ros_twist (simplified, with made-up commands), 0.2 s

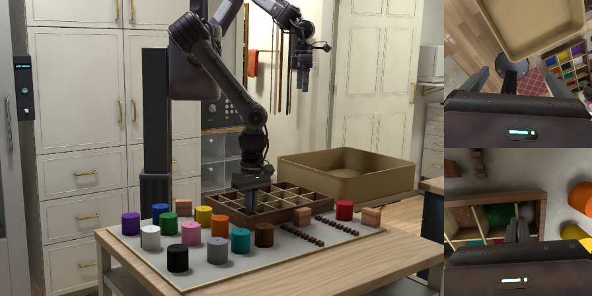R 221 -510 49, 0 0 -100, -84 -55 0, 3. L 441 -55 373, 0 0 -100, 0 -100 0, 110. Base. Camera 108 -1868 523, 2 98 -21, 100 -2 1

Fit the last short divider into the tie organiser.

right_twist: {linear: {x: 0.000, y: 0.000, z: 0.000}, angular: {x: 0.00, y: 0.00, z: 0.00}}
right_gripper: {position: 0.020}
left_twist: {linear: {x: 0.000, y: 0.000, z: 0.000}, angular: {x: 0.00, y: 0.00, z: 0.00}}
left_gripper: {position: 0.110}
cmd_vel: {linear: {x: 0.000, y: 0.000}, angular: {z: 0.00}}
